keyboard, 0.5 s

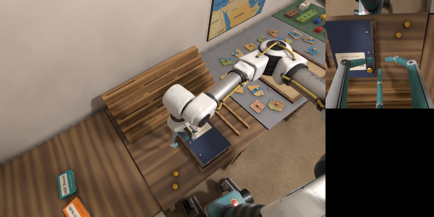R 9 737 313, 0 100 0, -100 0 -3, 38, tips 0 -25 200, 22 13 200, -22 12 200. Base. Camera 1607, -7 84 54, 100 9 0

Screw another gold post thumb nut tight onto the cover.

> a8 f11 s37 q53 x1
